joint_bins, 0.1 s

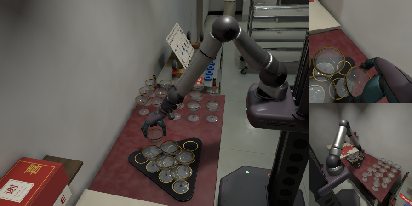R joints -31 45 -11 102 -13 -3 25, 575 211 134, 0 0 -100, 97 25 0, 76, tips 16 3 125, 23 94 126, 6 93 125, -10 42 56, -22 42 51. Torso joints 710. Base. Camera 242 1113 960, 28 -78 -56, -96 -27 -9

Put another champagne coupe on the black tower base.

128 128 128 128 128 128 128 162 128 128 128 128 128 128 128 128 128 128 128 128 128 128 128 128 128 128 128
